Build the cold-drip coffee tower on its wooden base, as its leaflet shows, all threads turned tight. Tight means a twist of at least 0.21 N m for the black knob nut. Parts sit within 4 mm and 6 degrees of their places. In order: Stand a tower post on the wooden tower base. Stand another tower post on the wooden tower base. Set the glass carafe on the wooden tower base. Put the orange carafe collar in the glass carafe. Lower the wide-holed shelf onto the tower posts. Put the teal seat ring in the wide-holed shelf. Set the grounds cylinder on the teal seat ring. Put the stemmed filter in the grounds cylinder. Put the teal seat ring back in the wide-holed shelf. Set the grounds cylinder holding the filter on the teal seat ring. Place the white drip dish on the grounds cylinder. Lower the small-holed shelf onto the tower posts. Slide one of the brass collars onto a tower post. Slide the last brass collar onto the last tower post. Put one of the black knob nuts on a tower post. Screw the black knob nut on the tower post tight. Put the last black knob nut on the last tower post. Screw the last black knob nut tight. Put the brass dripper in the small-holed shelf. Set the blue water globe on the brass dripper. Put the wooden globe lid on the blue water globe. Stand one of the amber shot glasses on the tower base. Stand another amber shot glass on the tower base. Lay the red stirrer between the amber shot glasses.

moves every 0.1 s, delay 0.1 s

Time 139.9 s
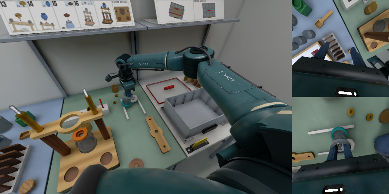C542 R475609367497600501454498589019e541540333 L381580291507598520594500465068e368531206 E477542

R497524494498499497540
R497524494498500497540
R498524493499500498540
R498524493499500498540
R497524494498499497540
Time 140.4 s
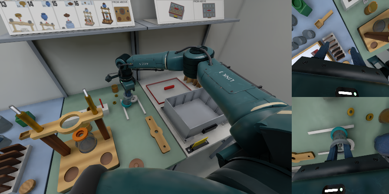C542 R475609367497600501454497589019e541540333 L381580291507598520594500465068e368531206 E477542

R497524494498499497540
R497524493499500498540
R498524493499500498540
R497524494498500497540
R497524494498499497540
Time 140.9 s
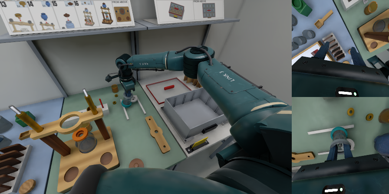C542 R475609367497600501454498589019e540540333 L381580291507598520594500465068e368531206 E477542

R497524493499499497540
R497524493499500498540
R498524494498500498540
R497524494498500498540
R497524493499500497540
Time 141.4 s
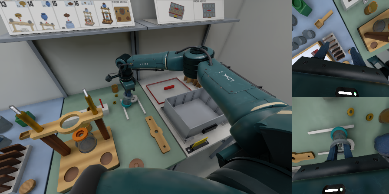C542 R475609367497600501454498589019e541540333 L381580291507598520594500465068e368531206 E477542

R497523493499500497540
R497524494498499497540
R497524494498499498540
R497524493499500498540
R497524493499500497540
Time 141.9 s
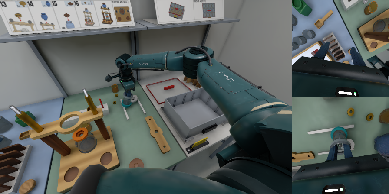C542 R475609367497600501454498589019e541540333 L381580291507598520594500465068e367531206 E477542

R497524494498499497540
R497524494498499498540
R497524493499500498540
R497523493499500497540
R497524494498500497540
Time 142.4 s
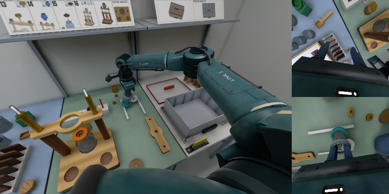C542 R475609367498600501454498589019e540540333 L381580291507598520594500465068e367531206 E477542

R497524494498499498540
R497524493499499498540
R497524493499500497540
R497524493498500497540
R497524494498500498540
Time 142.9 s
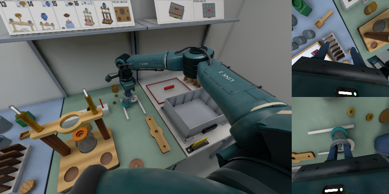C542 R475609367498600501454498589019e540540333 L381580291507598520594500465068e368531206 E477542

R497524493499499498540
R497524493499499498540
R497524494498500497540
R497524494498500497540
R497524493499500498540
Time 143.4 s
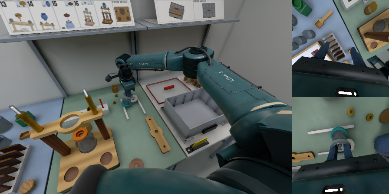C542 R475609367498600501454498589019e540540333 L381580291507598520594500465068e368531206 E477542

R497524493499500498540
R497524494498499498540
R497524494498499497540
R497523493499500497540
R497523493499500497540
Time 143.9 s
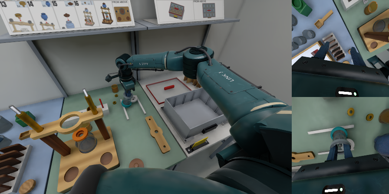C542 R475609367498600501454498589019e540540333 L381580291507598520594500465068e368531206 E477542

R497524494498500498540
R497524494498499498540
R497524493499500498540
R497523493499500497540
R497523494498500497540
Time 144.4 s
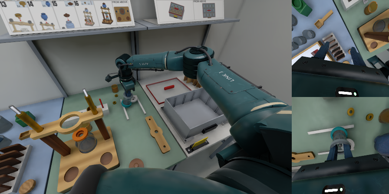C542 R475609367498600501454498589019e540540333 L381580291507598520594500465068e368531206 E477542

R497524494498499498540
R498524493499499498540
R497523493499500498540
R497523493498500497540
R497523494498500497540
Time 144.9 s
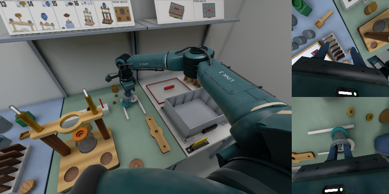C542 R475609367498600501454498589019e540540333 L381580291507598520594500465068e368531206 E477542

R497523494499499498540
R497524493499499498540
R497524494498500498540
R497523494498500497540
R497523493499500497540
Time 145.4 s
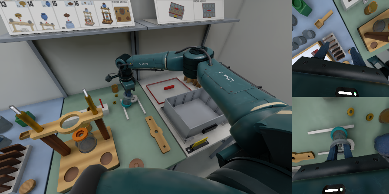C542 R475609367498600501454498589019e540540333 L381580291507598520594500465068e368531206 E477542

R497523493499500498540
R498524494498499498540
R497524494498499498540
R497523493499500497540
R497523493499500497540
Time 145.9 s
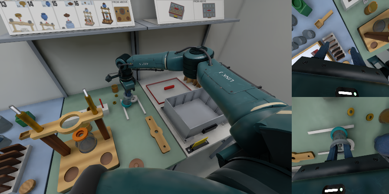C542 R475609367498600501454498589019e540540333 L381580291507598520594500465068e368531206 E477542

R497523494498500498540
R497524494498499498540
R497523493499499498540
R497523493499500497540
R497523493498500497540
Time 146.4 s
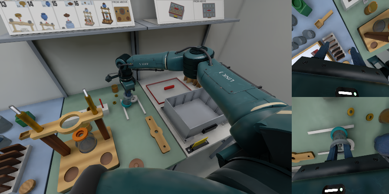C542 R475609367498600501454498589019e541540333 L381580291507598520594500465068e368531206 E477542

R497523494498500498540
R497523493499499498540
R497523493499499498540
R497523494498500497540
R497523494498500498540
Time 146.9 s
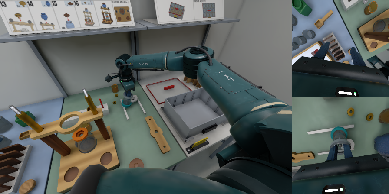C542 R475609367498600501454498589019e540540333 L381580291507598520594500465068e368531206 E477542

R497523493499500498540
R497523493499500498540
R497523494498499497540
R497523494498499497540
R497523493499500498540
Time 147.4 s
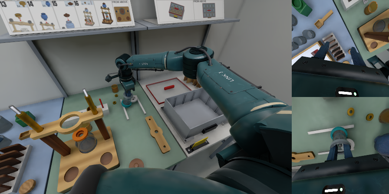C542 R475609367498600501454498589019e540540333 L381580291507598520594500465068e368531206 E477542

R497523493499500498540
R497523494498499498540
R497521494498499498540
R497517493499500498540
R497513493499500497540
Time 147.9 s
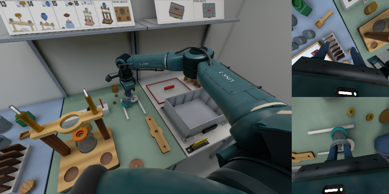C542 R475609367498600501454498589019e541540333 L381580291507598520594500465068e368531206 E477542

R497509494498500498540
R497505494498499498540
R497501494499499499540
R497498495499500499540
R498496497499500500540
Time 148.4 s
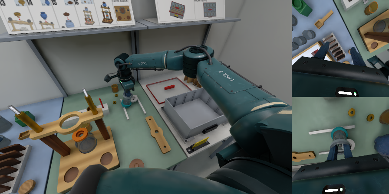C543 R475608365500600501454499589019e540539332 L381580290508598519594500465068e368531205 E477542

R499496498499500500540
R500497499499500500540
R499499500500500500540
R499500500500500500540
R500500500500500500540
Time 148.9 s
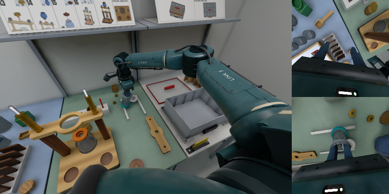C543 R474607365500600500454500589019e540539332 L381580290508598519594500465068e368531205 E477542

R500500500500500500540
R500500500500500500540
R500500500500500500540
R500500500500500500540
R500500500500500500540
R500500500500500500540
R500500500500500500540
R500500500500500500540
R500500500500500500540
R500500500500500500540
R500500500500500500540
R500500500500500500540
R500500500500500500540
R500500500500500500540
R500500500500500500540
R500500500500500500540
R500500500500500500540
R500500499500500500540
R500500499500500500540
R500500500500500500540
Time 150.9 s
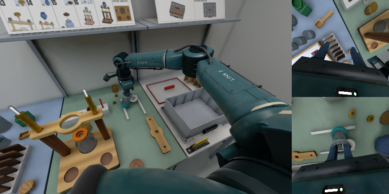C543 R474607364500600500454500589019e540539332 L381581290508598519594500465068e368531205 E477542

R500500501500500500540
R500500500500500500540
R500500500500500500540
R500500500500500500540
R500500500500500500540
R500500500500500500540
R500500500500500500540
R500500500500500500540
R500500500500500500540
R500500500500500500540
R500500500500500500540
R500500500500500500540
R500500500500500500540
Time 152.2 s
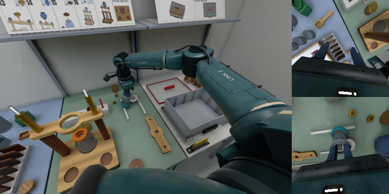C543 R474607365500600500454500589019e540539332 L381581290508598519594500465068e368531205 E477542

R500500500500500500540
R500499500500500500540
R500499500500500500540
R500499500500500500540
R500500500500500500540
R500500500500500500540
R500500500500500500540
R500500500500500500540
R500500500500500500540
R500500500500500500540
R500500499500500500540
R500500499500500500540
R501499500500500501540
R500499501500500501540
R500499500500500500540
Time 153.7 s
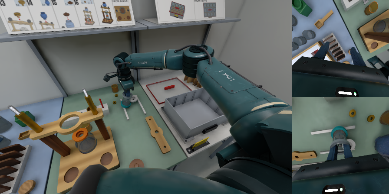C543 R474607365499600500454500589019e540539332 L381581290508598519594500465068e368531205 E477542

R499500500500500500540
R500500500500500500540
R500500500500500500540
R500500500500500500540
R500500500500500500540
R500500500500500500540
R500500500500500500540
R500500500500500500540
R500499500500500500540
R500499500500500500540
R500499500500500500540
R500500500500500500540
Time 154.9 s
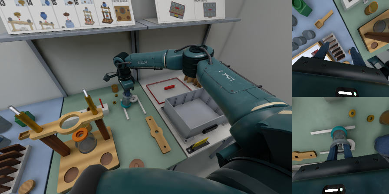C543 R474607365500600500454500589019e540539332 L381581290508598519594500465068e368531205 E477542

R500500500500500500540
R500500500500500500540
R500500500500500500540
R500500500500500500540
R500500500500500500540
R500500499500500500540
R500499499500500500540
R500499500500500500540
R500499501500500500540
R500500500500500500540
R500500500500500500540
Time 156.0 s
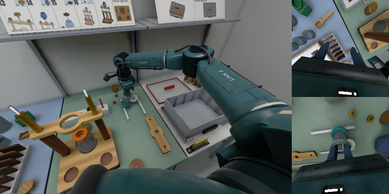C543 R474607365500600500454500589019e540539332 L381581290508598519594500465068e368531205 E477542

R500500500500500500540
R500500500500500500540
R500500500500500500540
R500500500500500500540
R500500500500500500540
R500500500500500500540
R500499500500500500540
R500499500500500500540
R500499500500500500540
R500500500500500500540
R500500500500500500540
R500500500500500500540
R500500500500500500540
R500500500500500500540
R500500500500500500540
R500499500500500500540
R500499499500500500540
R500499500500500500540
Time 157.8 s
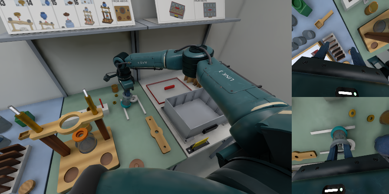C543 R474607364500600500454500589019e540539332 L381581290508598519594500465068e368531205 E477542

R500500500500500500540
R500500500500500500540
R500500500500500500540
R500500500500500500540
R500500500500500500540
R500500500500500500540
R500500500500500500540
R500499500500500500540
R500499500500500500540
R500499500500500500540
R500500500500500500540
R500500500500500500540
R500500500500500500540
R500500500500500500540
R500500500500500500540
R500500500500500500540
R500500500500500500540
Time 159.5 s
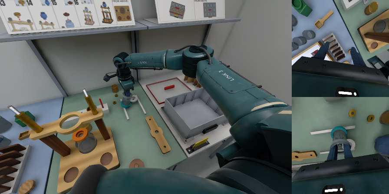C543 R474607365500600500454500589019e540539332 L381581290508598519594500465068e368531205 E477542

R500499500500500500540
R500499500500500500540
R500499500500500500540
R500500500500500500540
R500500500500500500540
R500500500500500500540
R500500499500500500540
R500500499500500500540
R500500500500500500540
R500499501500500500540
R500499500500500500540
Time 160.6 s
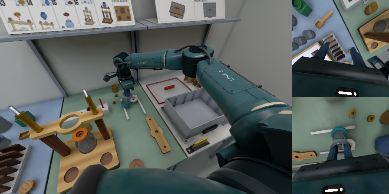C543 R474607365500600500454500589019e540539332 L381581290508598519594500465068e368531205 E477542

R500500500500500500540
R500500500500500500540
R500500500500500500540
R500500500500500500540
R500499500500500500540
R500499500500500501540
R500500500500500501540
R500500500500500500540
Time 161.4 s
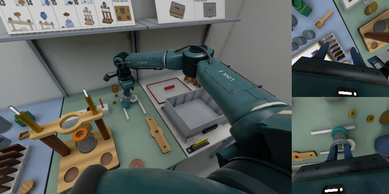C543 R474607365499600500454500589019e540539332 L381581290508598519594500465068e368531205 E477542

R500500500500500500540
R500499500500500500540
R500500500500500500540
R499500500500500500540
R500500500500500500540
R500499500500500500540
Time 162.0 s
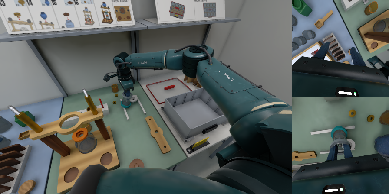C543 R474607365500600500454500589019e540539332 L381581290508598519594500465068e368531205 E477542

R500499500500500500540
R500500500500500500540
R500500500500500500540
R500500500500500500540
R500500500500500500540
R500500499500500500540
R500500499500500500540
R500499500500500500540
R500499501500500500540
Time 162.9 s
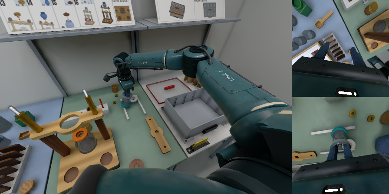C543 R474607364500600500454500589019e540539332 L381581290508598519594500465068e368531205 E477542

R500499500500500500540
R500500500500500500540
R500500500500500500540
R500500500500500500540
R500500500500500500540
R500500500500500500540
R500500500500500500540
R500500500500500500540
R500499500500500500540
R500499500500500500540
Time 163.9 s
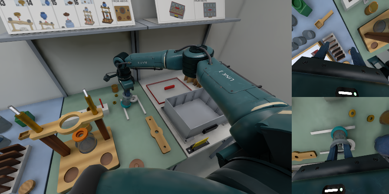C543 R474607365500600500454500589019e540539332 L381581290508598519594500465068e368531205 E477542

R500499500500500500540
R500500500500500500540
R500500500500500500540
R500500500500500500540
R500500500500500500540
R500500500500500500540
R500500500500500500540
R500500499500500500540
R501500499500500500540
R502499498500500500540
R504499496500500500540
R504499496500500500540
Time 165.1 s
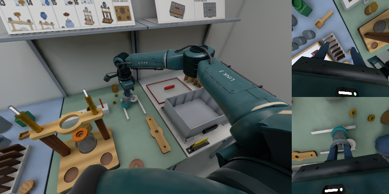C543 R475607364500600500454500589019e542539332 L381581290508598519594500465068e368531205 E477542

R505500497500500500540
R505500497500500499540
R505500497501500499540
R505499497501500498540
R506499497501500497540
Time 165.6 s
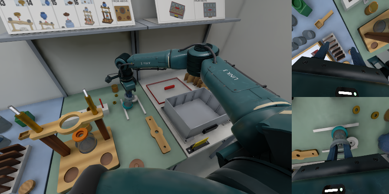C543 R478607362502600501454500589019e544538332 L381581290508598519594500465068e368531205 E477542

R506499498502500497540
R506500497502500496540
R506499496502500495540
R505499496502500495540
R505500497503500495540
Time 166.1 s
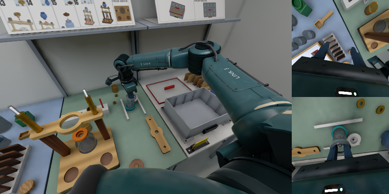C543 R481607360510599505454500589019e544536332 L381581290508598519594500465068e368531205 E477542

R504501496503500495540
R503501496503500495540
R503501495503500495540
R503501495502500495540
R502501495502500496540
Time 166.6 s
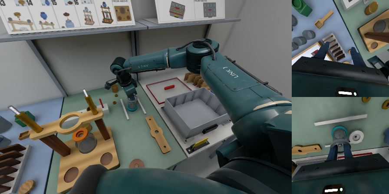C543 R483608358519598510454500589019e542535332 L381581290508598519594500465068e368531205 E477542

R501502496502500496540
R501502495501500497540
R501501495501500498540
R501501494501500498540
R502500494501500499540
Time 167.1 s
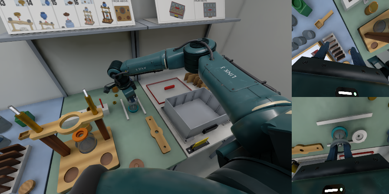C543 R483608355524596513454500589019e540535332 L381581290508598519594500465068e368531205 E477542

R502500494500500500540
R502500497500500500540
R500500498500500500540
R500500499500500500540
R500499500500500500540
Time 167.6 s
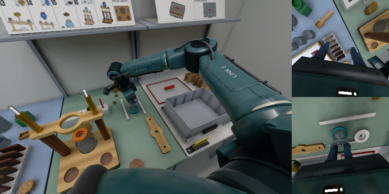C543 R484609354524596513454500589019e541534332 L381581290508598519594500465068e368531205 E477542

R500499500500500500540
R500500500500500500540
R500500500499500500540
R500500500499500500540
R500500500500500500540
R500500500500500500540
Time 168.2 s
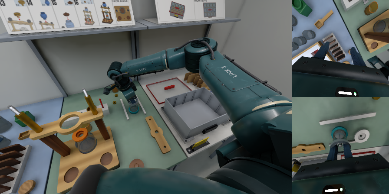C543 R484609354524596512454500589019e541534332 L381581290508598519594500465068e368531205 E477542

R500500500500500500540
R500500500500500500540
R500500500500500500540
R500499500500500500540
R500499500500500500540
R499499500500500500540
R500500500500500500540
R500500500500500500540
R500500500500500500540
R500500500500500500540
R500500499500500500540
R500500500500500500540
R500500500500500500540
R500500500500500500540
R500499500500500500540
R500499500500500500540
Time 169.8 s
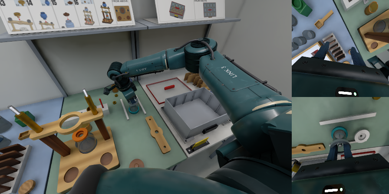C543 R484609354524596512454500589019e541534332 L381581290508598519594500465068e368531205 E477542

R500499500500500500540
R500500500500500500540
R500500500500500500540
R500500500500500500540
R500500500500500500540
R500500500500500500540
R500500500500500500540
R500500500500500500540
R500499500500500500540
R500499500501500500540
R500499500501500500540
R500500500500500500540
R500500500500500500540
R500500500500500500540
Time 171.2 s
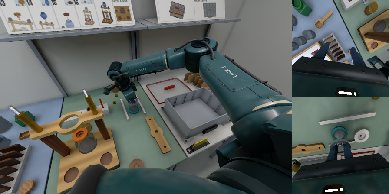C543 R484609354524596513454500589019e541534332 L381581290508598519594500465068e368531205 E477542

R500500500500500500540
R500500500500500500540
R500500499500500500540
R500500499500500500540
R500499500500500500540
R500499501500500500540
R499499500500500500540
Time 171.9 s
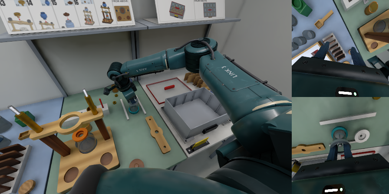C543 R484608354524596513454500589019e541534332 L381581290508598519594500465068e368531205 E477542

R499500500500500500540
R500500500500500500540
R500500500500500500540
R500500500500500500540
R500500500500500500540
R500500500500500500540
R500500500500500500540
R500500500500500500540
R500499500500500500540
R500499500500500500540
R500499500500500500540
R500500500500500500540
R500500500500500500540
R500500500500500500540
R500500500500500500540
R500500499500500500540
R500500499500500500540
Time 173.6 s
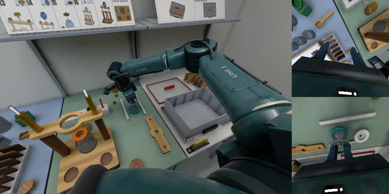C543 R484609354524596513454500589019e541534332 L381581290508598519594500465068e368531205 E477542

R500500500500500500540
R500499501500500500540
R500499500500500500540
R500499500500500500540
R500500500500500500540
R500500500500500500540
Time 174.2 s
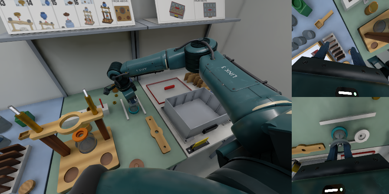C543 R484608354524596513454500589019e541534332 L381581290508598519594500465068e368531205 E477542

R500500500500500500540
R500500500500500500540
R500500500500500500540
R500500500500500500540
R500500500500500500540
R500500500500500500540
R500499500500500500540
R500499500500500500540
R500499500500500500540
R500500500500500500540
R500500500500500500540
R500500500500500500540
R500500499500500500540
R500500499500500500540
R500500500500500500540
R500500501500500500540
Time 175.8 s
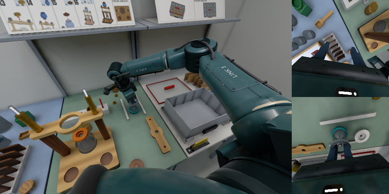C543 R484609354524596513454500589019e541534332 L381581290508598519594500465068e368531205 E477542

R500499500500500500540
R499499500500500500540
R500499500500500500540
R500500500500500500540
R500500500500500500540
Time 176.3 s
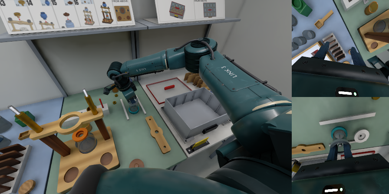C543 R484608354524596513454500589019e541534332 L381581290508598519594500465068e368531205 E477542

R500500500500500500540
R500500499500500500540
R500500500500500500540
R500500500500500500540
R500500500500500500540
R500500500500500500540
R500499500500500500540
R500499500500500500540
R500499500500500500540
R500500500500500500540
